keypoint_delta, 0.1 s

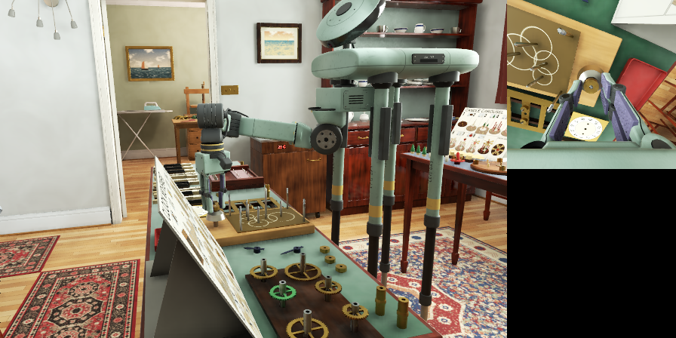R -116 316 996, 0 100 0, -82 0 -58, 33. Base. Camera 415, 0 22 98, 100 2 0

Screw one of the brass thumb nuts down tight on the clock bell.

R500500500478500518522501482 B500500500
